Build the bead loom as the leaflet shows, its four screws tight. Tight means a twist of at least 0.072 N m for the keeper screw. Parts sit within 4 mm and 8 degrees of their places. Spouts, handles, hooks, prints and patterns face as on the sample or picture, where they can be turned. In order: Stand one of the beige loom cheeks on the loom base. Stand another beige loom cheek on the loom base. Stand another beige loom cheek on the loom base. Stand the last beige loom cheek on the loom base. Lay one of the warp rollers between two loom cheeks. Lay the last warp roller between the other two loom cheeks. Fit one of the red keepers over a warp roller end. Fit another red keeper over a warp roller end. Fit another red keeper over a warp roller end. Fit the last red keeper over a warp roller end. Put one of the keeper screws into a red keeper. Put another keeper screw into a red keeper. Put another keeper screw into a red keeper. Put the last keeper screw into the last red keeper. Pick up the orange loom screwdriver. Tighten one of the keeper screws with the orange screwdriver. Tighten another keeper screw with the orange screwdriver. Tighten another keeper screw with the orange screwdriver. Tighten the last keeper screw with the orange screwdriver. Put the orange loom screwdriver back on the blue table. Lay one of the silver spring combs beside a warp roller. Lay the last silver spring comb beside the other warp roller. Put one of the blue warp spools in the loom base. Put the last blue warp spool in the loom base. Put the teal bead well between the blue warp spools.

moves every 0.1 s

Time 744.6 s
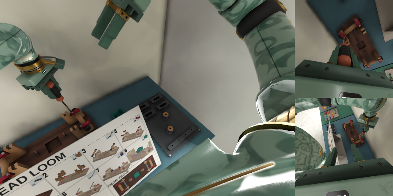C550 R474533322440571463447500585044e572527338 L411592334498600503478503402029e403543260 E469550

L500502499499534501500
L499502499499514500500
hold
hold
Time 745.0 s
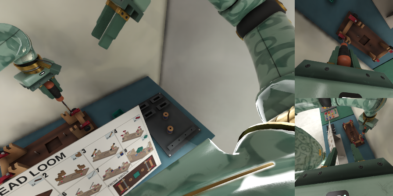C550 R474533322440571463447500585044e572527338 L411592334498600504459502409029e403544260 E469550

L500498499
L500495499500497500500
L500495499501479500500
L500497499501459499500
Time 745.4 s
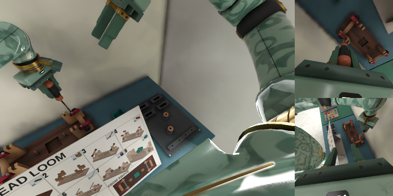C550 R474533322440571463447500585044e572527338 L411591334497600504478503403029e403543260 E469550

L501498499501448498500
L500499499501446498500e498488500
L500499500501446499500
L500499499501446498500
